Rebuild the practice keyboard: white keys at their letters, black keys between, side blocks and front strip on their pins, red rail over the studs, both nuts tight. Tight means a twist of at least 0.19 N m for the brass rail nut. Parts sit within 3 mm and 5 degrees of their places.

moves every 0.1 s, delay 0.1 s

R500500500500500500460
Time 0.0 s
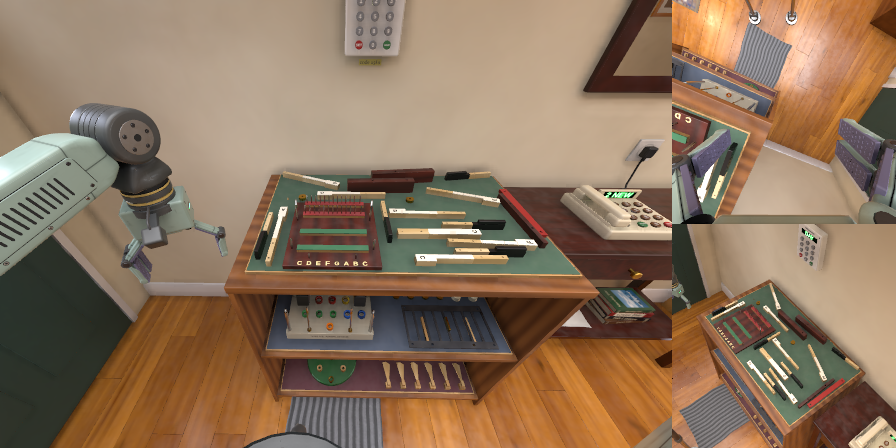C539 R428590333500600500408500461120e403552249

R506500502500499500460
R516501506500496500460
R531502513500493500460
R544503518500490500460
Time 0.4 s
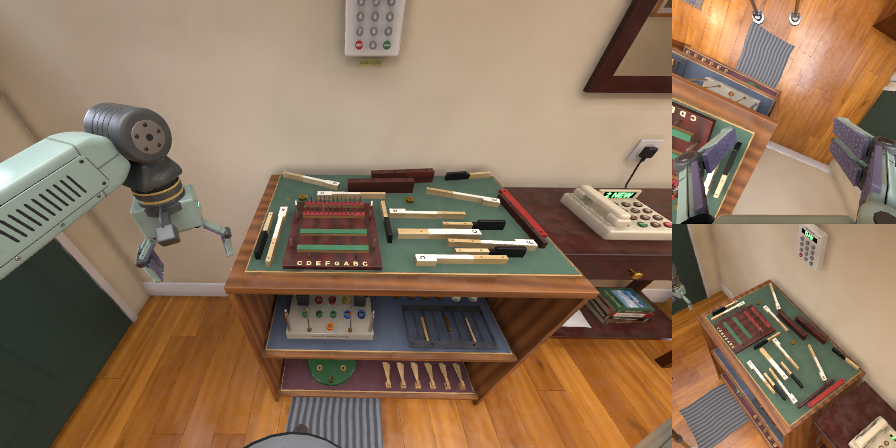C539 R435590336500600500410500456103e404551254

R553503521500488500460
R558503522500487500460
R557503522500487500460
R557504522500487499460
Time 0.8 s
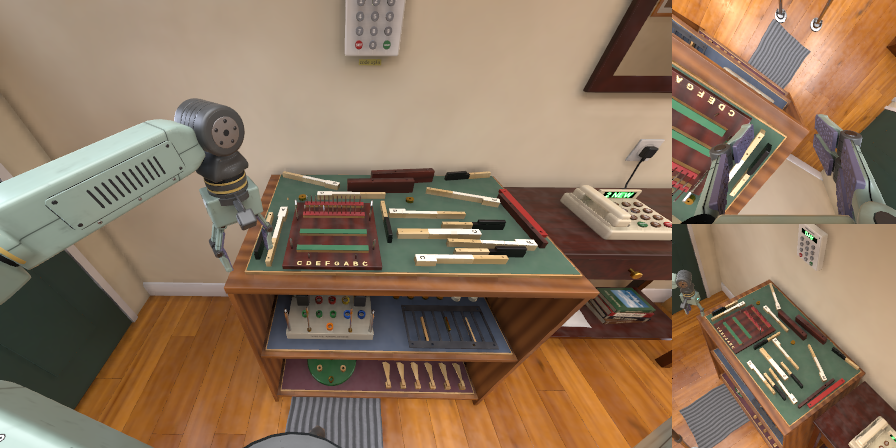C539 R459592345499600499420499440066e410544271

R559504523501487499462e520499548
R558504523501487500500e523501548
R557503523501487500500e528497546
R557503522501487499500e530504547
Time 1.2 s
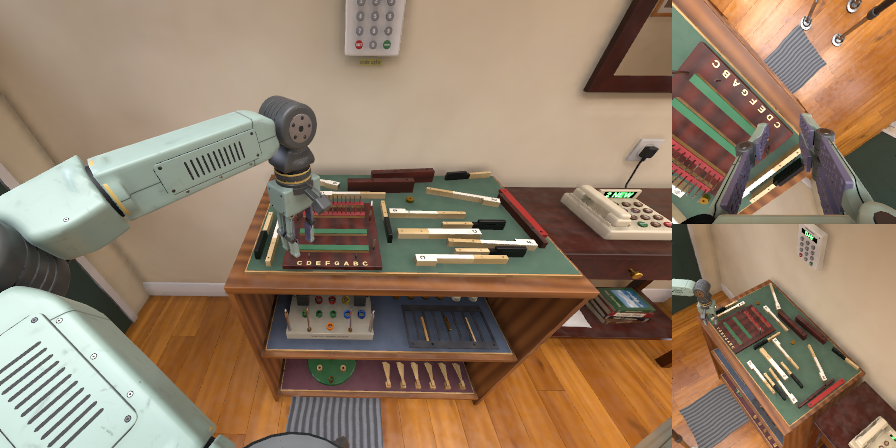C539 R482593353499600500432499426034e418543287

R557503522501487499500e533507546
R558504523500487499500
R556504523500487500500
R558503523501487500500
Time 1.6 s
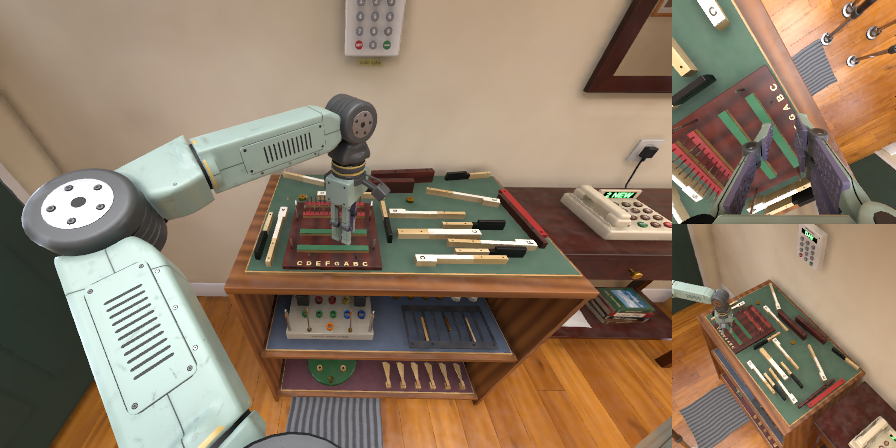C539 R510595364500600499450499413028e438544310

R558504523501487500500
R557504523501487499500
R557503523501487499500
R557503524501486500500
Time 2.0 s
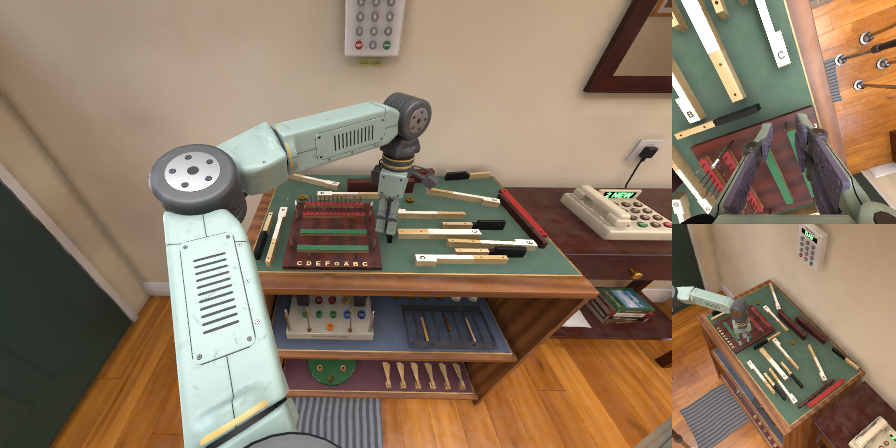C539 R536597373500600499468499405028e461544323

R557504524501487500500
R558504524502487500500
R555503522502487500500
R552503521501488499500
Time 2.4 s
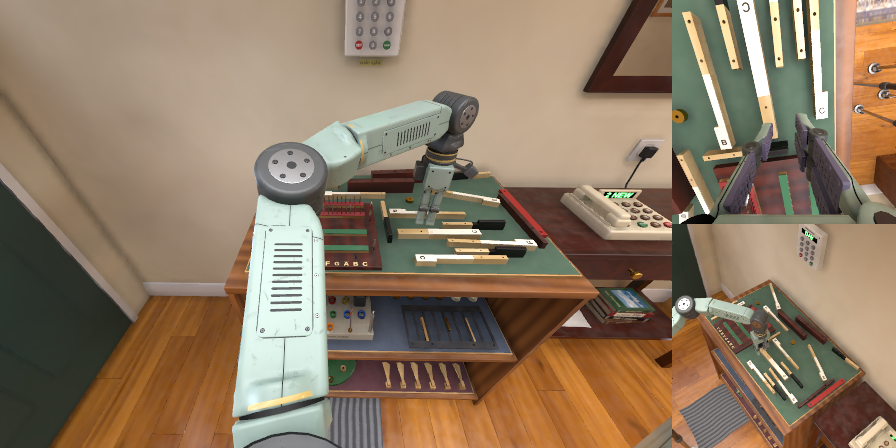C539 R561598383499600499488499401028e489547330

R539505517501491499500
R524508511501494500500
R509507506
hold
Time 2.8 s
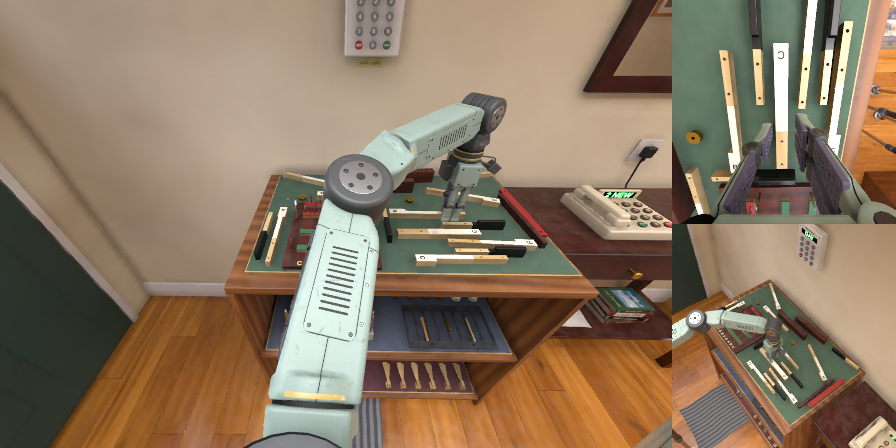C539 R573601387499600499498499400028e505552330

hold
R499500501501500499500
hold
hold
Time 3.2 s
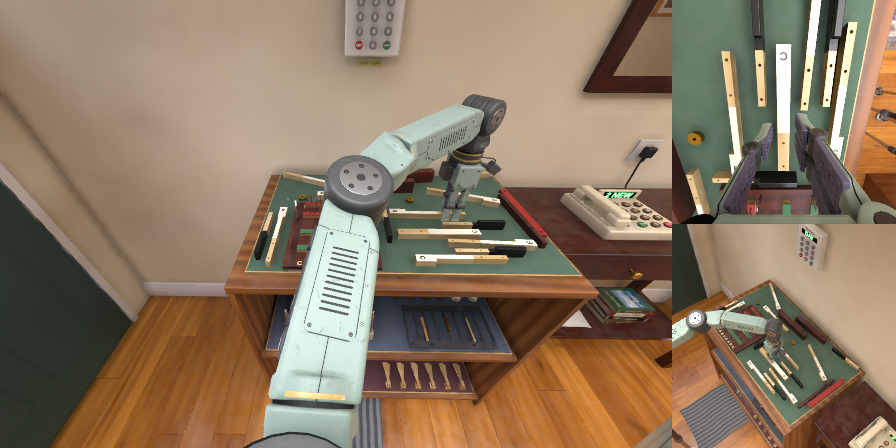C539 R573601388500600500498500400028e504551330

hold
R500510500
R500522500
R500531501
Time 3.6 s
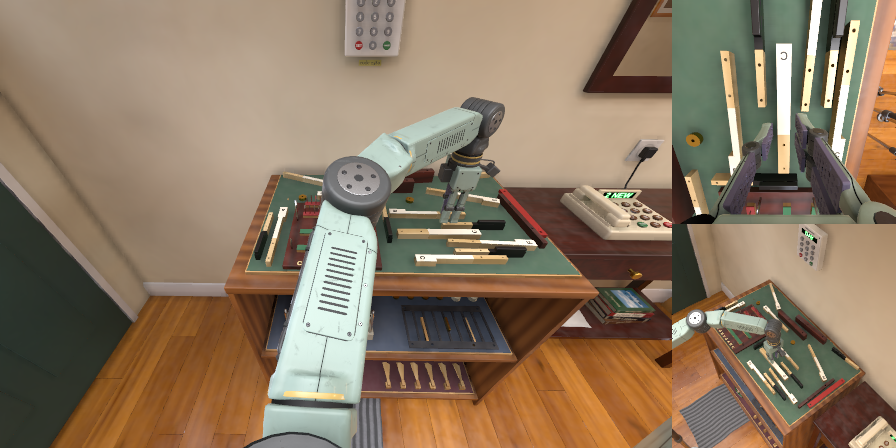C539 R572606388500600500498500400028e503553331

R500532501
R499525500
R500514500
R500505500
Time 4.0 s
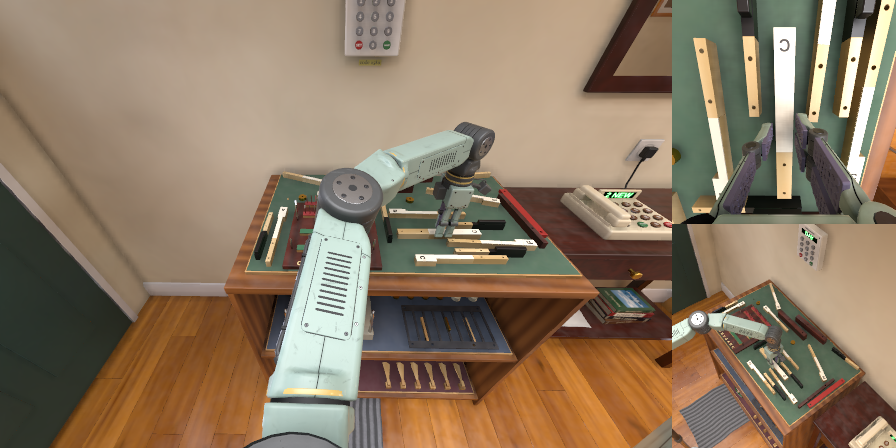C539 R572616388500600500498500400028e502558332

hold
hold
R500500500500500500472
hold
hold
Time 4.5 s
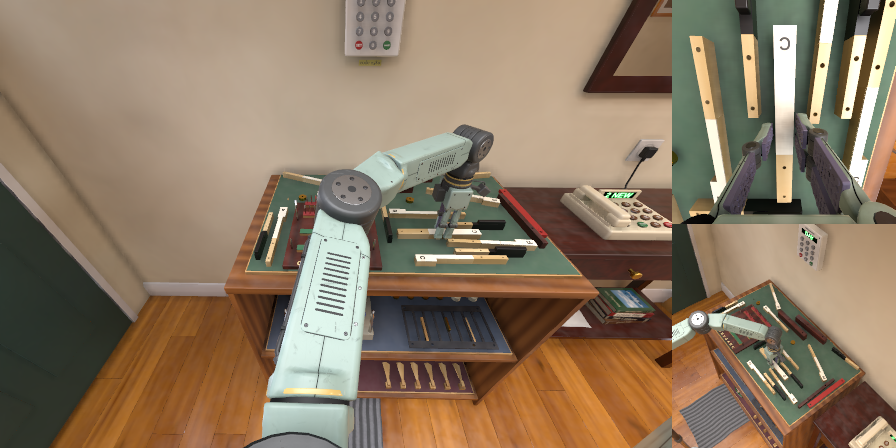C539 R572616388500600500498500400027e501558332

hold
hold
hold
hold
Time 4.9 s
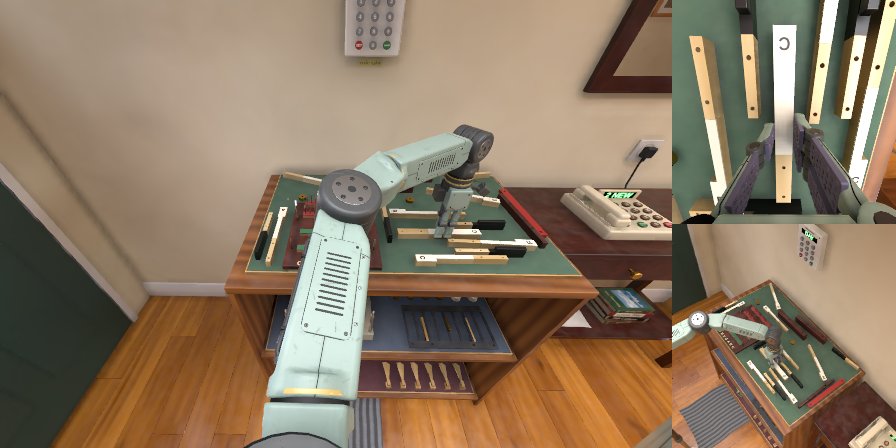C539 R572616388500600500498500400022e502558332

hold
R500490500
R500478500
R500464500
R499457500
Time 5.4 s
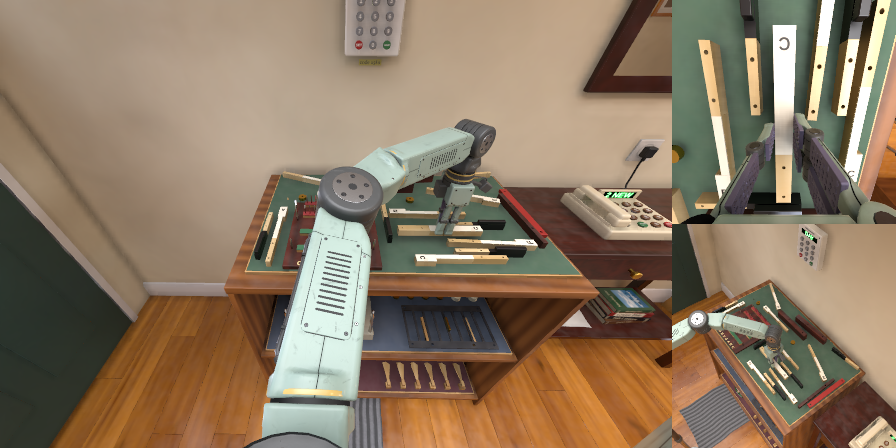C539 R572610388500600500498500400022e503554331

R495461501500504501500
R488471501500510501500
R475480503500521500500
R461484505500532500500
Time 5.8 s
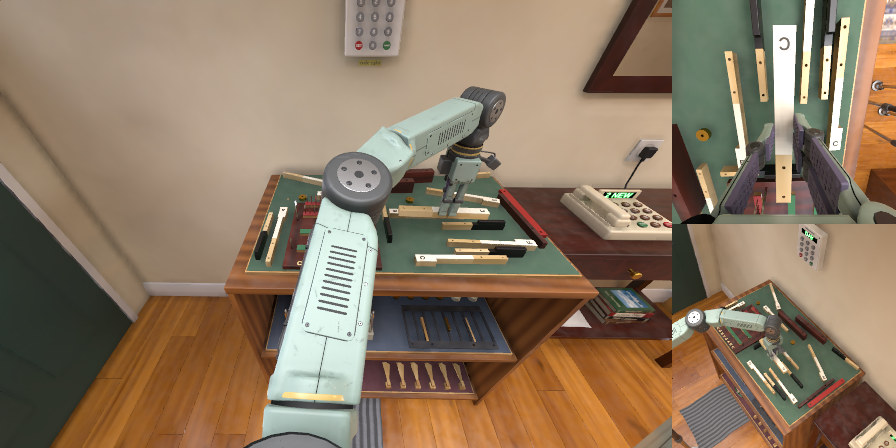C539 R570596388500600500491500400022e503550329

R453489505499537500500
R451491505499540500500
R451493505499540500500
R450495505499541500500
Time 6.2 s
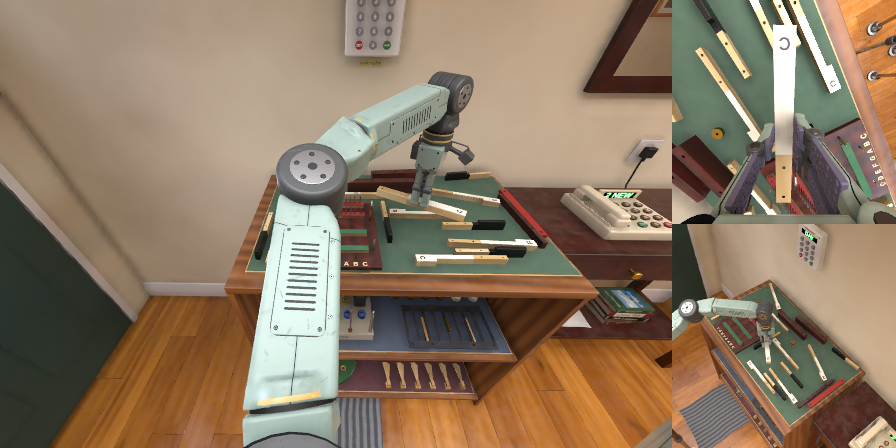C539 R548590391500600500435500424022e482547329

R451498505499540500500
R451500505500540501500
R454502505500538501500
R460506504499533500500
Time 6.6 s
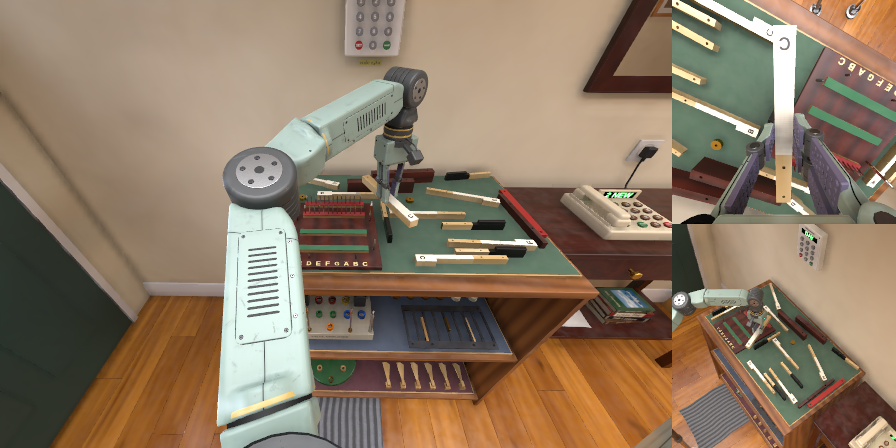C539 R527589393500600500403500475022e467548327

R475515502499521500500
R487522501500512500500
R495522501
R498517501
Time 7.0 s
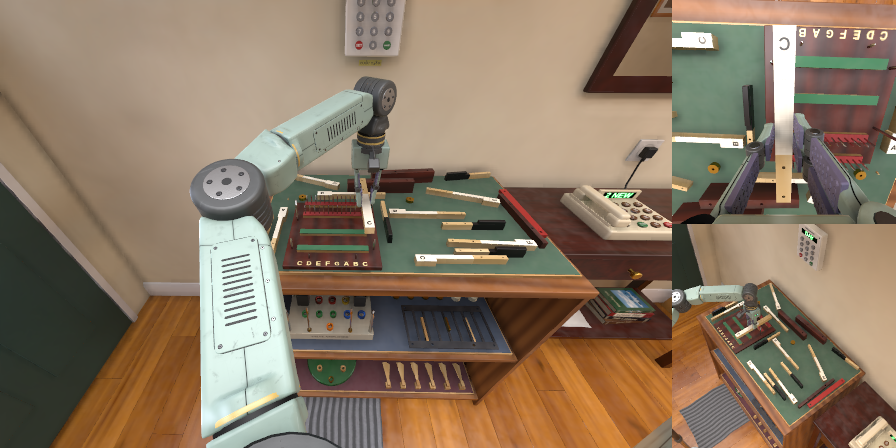C539 R517596394500600499400500503022e460553326

R500511500e499500500
R500506499e498500499
Re499500500
hold
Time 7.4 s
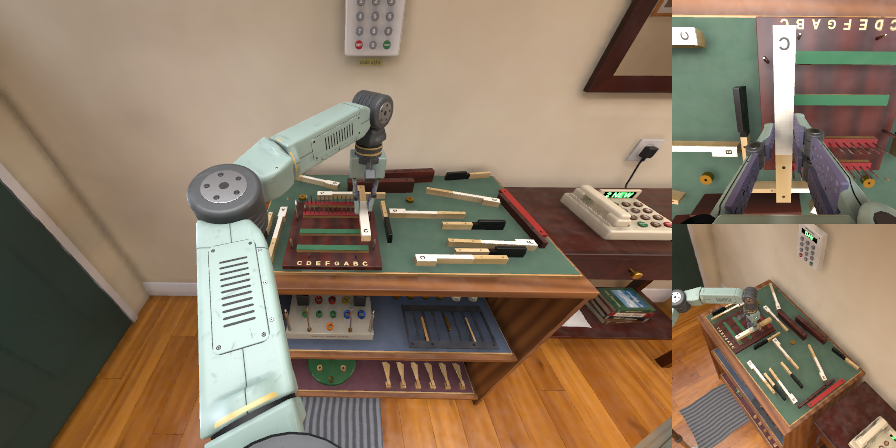C539 R517600394500600500400500503022e460553326

hold
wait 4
R500501500
R500502499
R500504499
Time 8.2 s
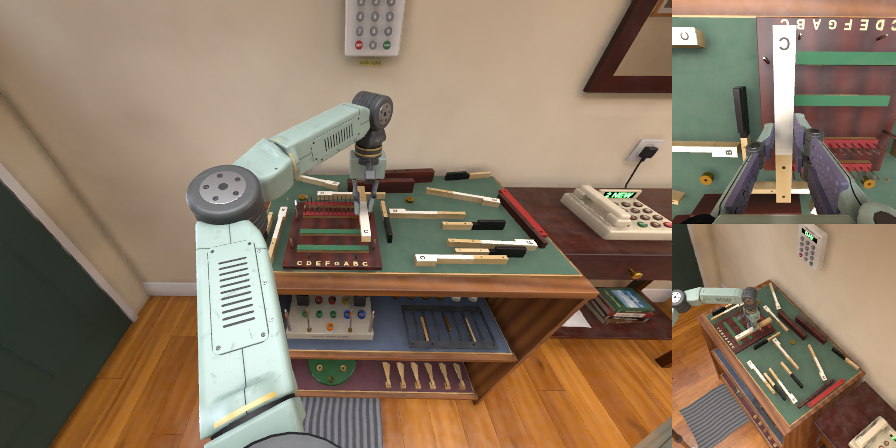C539 R517601394500600500400500502022e459553326

R500505499
R499506500
R499507500
R500508500
